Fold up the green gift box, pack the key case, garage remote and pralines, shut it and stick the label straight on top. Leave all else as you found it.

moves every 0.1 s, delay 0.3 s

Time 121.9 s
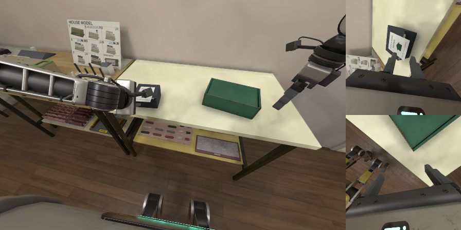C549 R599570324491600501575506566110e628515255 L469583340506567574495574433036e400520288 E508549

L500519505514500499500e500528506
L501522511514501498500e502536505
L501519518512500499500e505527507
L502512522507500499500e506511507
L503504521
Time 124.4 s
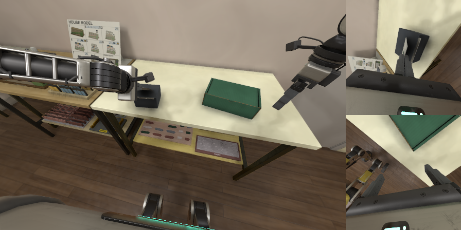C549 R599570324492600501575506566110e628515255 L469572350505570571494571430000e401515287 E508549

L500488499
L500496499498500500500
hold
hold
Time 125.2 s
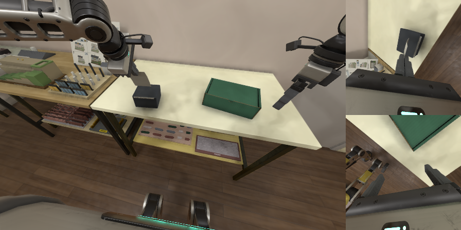C549 R599570324491600501575506566110e628515255 L470560350505582557493557418000e402508287 E508549

L500501500
hold
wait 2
B505500495
B516500482
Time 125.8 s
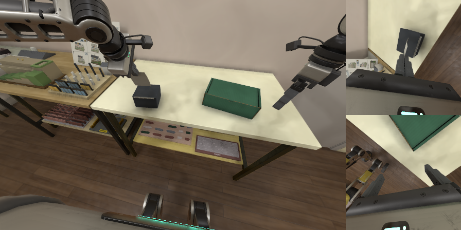C549 R599570324491600501575506566110e628515255 L470560350505582557493557418000e402508287 E508549

R501501501 L501501501 B531499464
L502501502 B545498448
R502501501 B553497439
R501501500 B554497439
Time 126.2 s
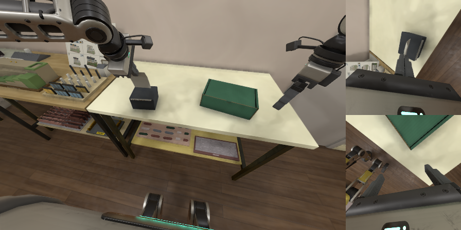C549 R599569324492600501575506566110e628515255 L470560350505582557493558419000e403509287 E508549

L501500500 B548497445
B537498457
B521499475
R499498499 L498499498
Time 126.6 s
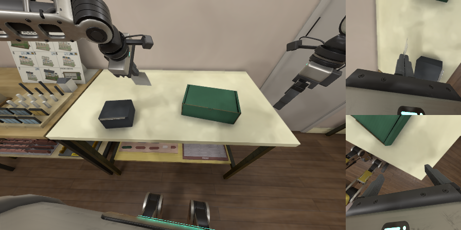C549 R599570323491600501575506566110e628515254 L470560350505582557493557418000e403508287 E508549

R498498499
hold
hold
hold
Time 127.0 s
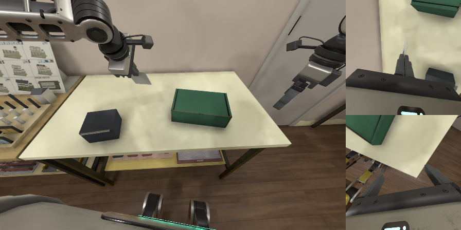C549 R599569324491600501575506566110e628515255 L470560350505582557493557418000e403508287 E508549

hold
L512501500
L526503500500501500500
L539504500
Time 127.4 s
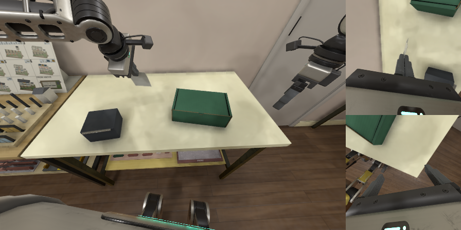C549 R599570324492600501575506566110e628515255 L470560350505582557493557418000e403508287 E508549

L547504500500501500500
L552505499500501500500e545491523
L554505499500502500500e548492520
L554505499e549497518
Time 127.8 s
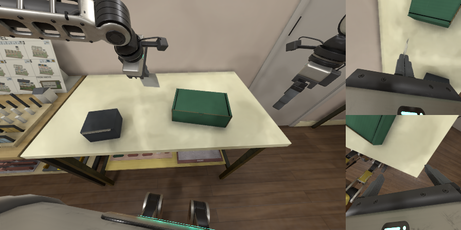C549 R599570323492600501575506566110e628515255 L485562350505582557492557418000e414506295 E508549

L554505500e550501516
L554505500500502499500e550502512
L554505500
L551505499501502500500
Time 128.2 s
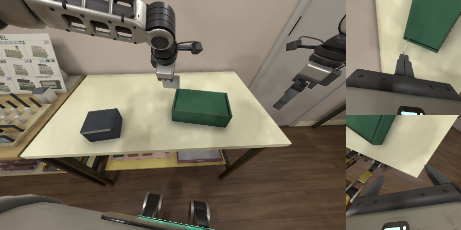C549 R599569323492600501575506566110e628515255 L508564350506582557491557418000e436504304 E508549

L547505499
L538503500
L527502500500501499500
L514501500
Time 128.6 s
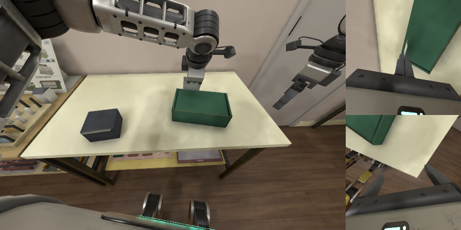C549 R599570323492600501575506566110e628515255 L530566350507582557489557419000e457507307 E508549

hold
hold
hold
L500500500
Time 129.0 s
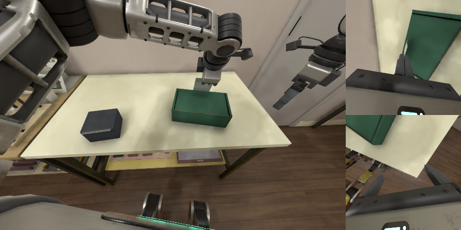C549 R599570323492600501575506566110e628515255 L538567350508582557488557419000e463509307 E508549

hold
L500500499
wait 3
L500508498e503498499
L501516494500499500500e504502500
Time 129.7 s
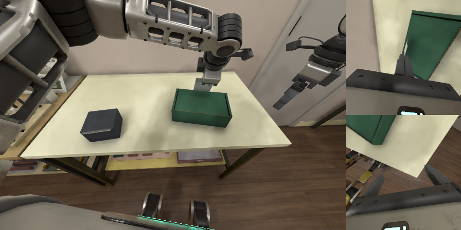C549 R599570323491600501575506566110e628515255 L538567350509582557488557419000e463509307 E508549

L499519488
L497519483
L497520483501500500500
L498523485502500500500
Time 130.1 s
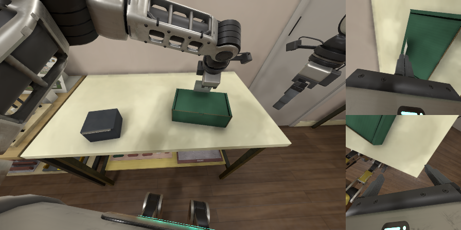C549 R599570323491600501575506566110e628515255 L538572347508582557489557419000e464510307 E508549

L498524488503500500500
L498523491504500499500
L499519494504500499500
L500514496504500500500
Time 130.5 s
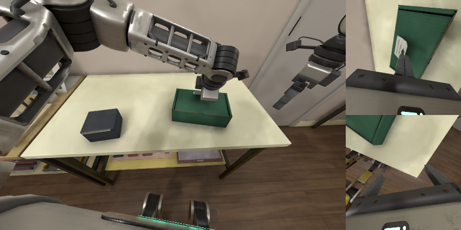C549 R599570323491600501575506566110e628515255 L537582341508580559489560421000e465513308 E508549

L500507498503500500500
L500502499501500500514
hold
hold
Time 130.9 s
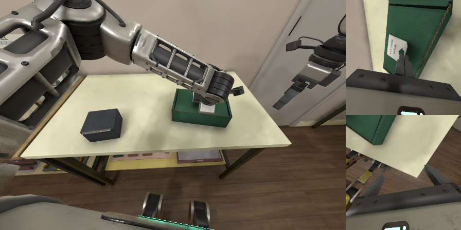C549 R599570323491600501575506566110e628515255 L537588339509577564490564424000e466516308 E508549

hold
L500498499
L499491495e499491498
L498484492499500500540e497486497
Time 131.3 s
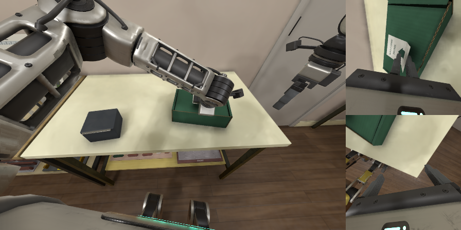C549 R599570323491600501575506566110e628515255 L537588339509576564490564424014e466516308 E508549

L499489497492500501540
L501499505485500503534
L502504511482500503500
L502505512482500503500
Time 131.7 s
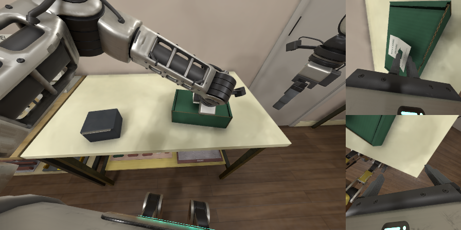C549 R599570323491600501575506566110e628515255 L536583337509578562489563423047e465512308 E508549

L502504512482500502500
L502504511482500503500
L502504511482500503500
L503503511482500503500
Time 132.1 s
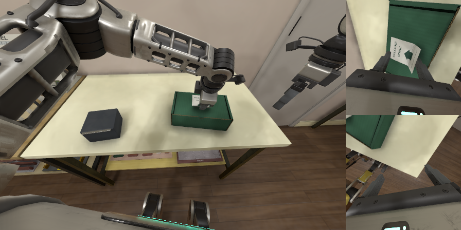C549 R599570324492600501575506566110e628515255 L537585342505593537488537408066e465518309 E508549

L502503512482500503500
L502502510483500502500
L501501506490500501500
hold
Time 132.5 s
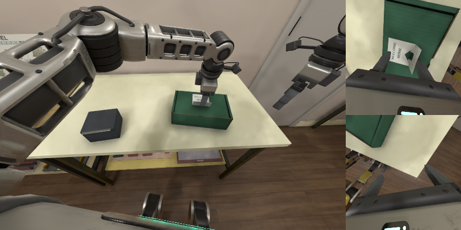C549 R599570323492600501575506566110e628515255 L538586346501599513487513402066e474525308 E508549

hold
hold
L500500501500500500500
hold
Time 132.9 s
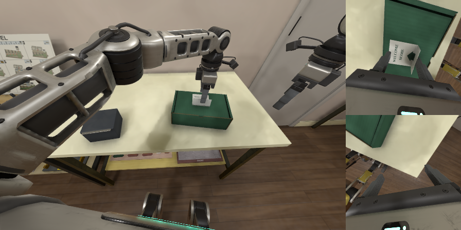C549 R599570323492600501575506566110e628515255 L538586348500600500486500401066e479528306 E508549

L498502496500499500500
L495505490500498500500
L494508490500498500500
L496510495e491500502
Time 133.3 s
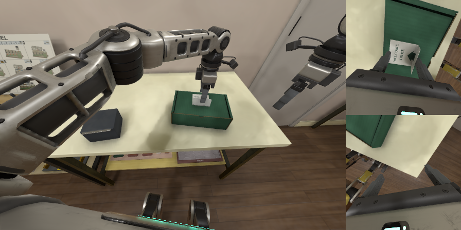C549 R599570323491600501575506566110e628515255 L538586348500600500487500401066e479528306 E508549

L499512499
L500512500
L500513500
hold
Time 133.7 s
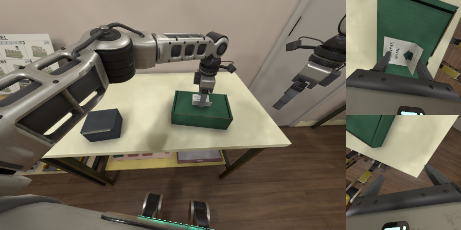C549 R599570323491600501575506566110e628515255 L536590345500600500489500401066e475528308 E508549

L500506502
hold
hold
L500497501
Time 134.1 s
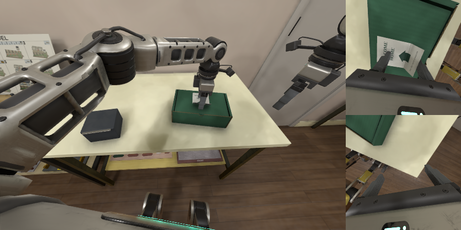C549 R599570324492600501575506566110e628515255 L536592345500600500489500401066e475529308 E508549

L499488501500499500540
L495476500500497500540
L488469498500495500527
L475470498500493500500e471479505
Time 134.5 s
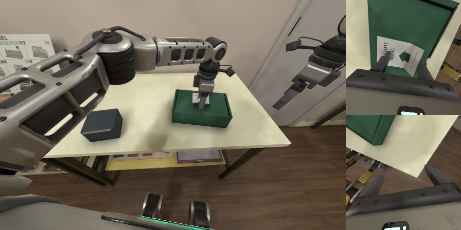C549 R599570323491600501575506566110e628515255 L536590344500600500489500401083e474528308 E508549

L462476498500491500500e459479506
L453482499499491500500e451484504
L450487499499491500500e450488501
L450490498500491500500
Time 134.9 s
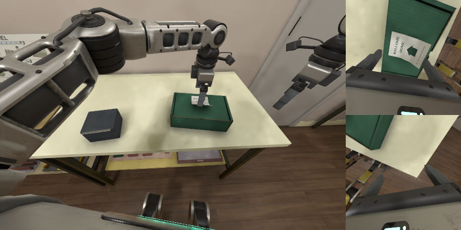C549 R599570323491600501575506566110e628515255 L528579344500600501498501400110e462520310 E508549

L450490498500491500500
L453490499499491500500
L457491499499492500500
L466493499500494501500e471495491
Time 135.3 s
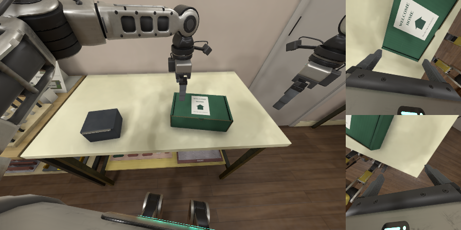C549 R599570323491600501575506566110e628515255 L507573343500600501511501401110e440515308 E508549

L475495499500495501500e480494492
L487497500
hold
hold
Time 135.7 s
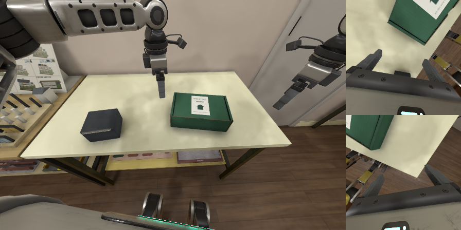C549 R599570323491600501575506566110e628515255 L490570342500600501522501402110e427514304 E508549

hold
L500500500
hold
hold
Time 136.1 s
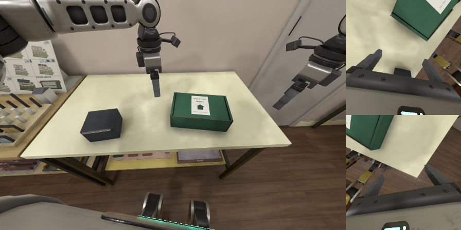C549 R599569323491600501575506566110e628515255 L488569342500600500524500403110e427513304 E508549

hold
hold
hold
hold
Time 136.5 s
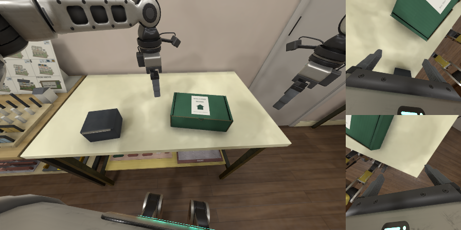C549 R599569323491600501575506566110e628515255 L488569342500600500524500403110e427513304 E508549

hold
hold
hold
hold
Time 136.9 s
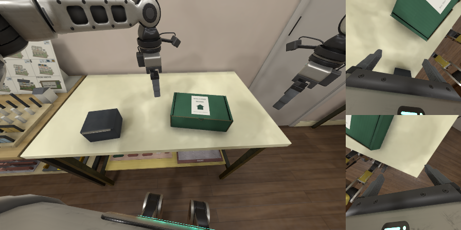C549 R599569323491600501575506566110e628515255 L488569342500600500524500403110e427513304 E508549

done
